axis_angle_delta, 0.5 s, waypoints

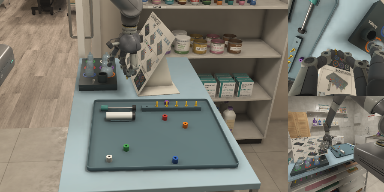R 593 230 118, -4 8 -100, -50 86 9, 1, tips 0 -13 175, 30 98 175, 0 11 177, -30 96 176. Base. Camera 546 -1118 703, 8 88 -46, 100 -7 3

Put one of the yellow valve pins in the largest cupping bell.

position: -5.8 10.3 1.9; rotation: 0.15 0.93 0.33 0.2; gripper: 0.0; thumb: 0.0 0.8 -0.3; index: 0.0 -0.1 0.0; middle: 0.0 -1.2 -0.5; ring: 0.0 0.0 0.0
base: 0.0 0.0 0.0
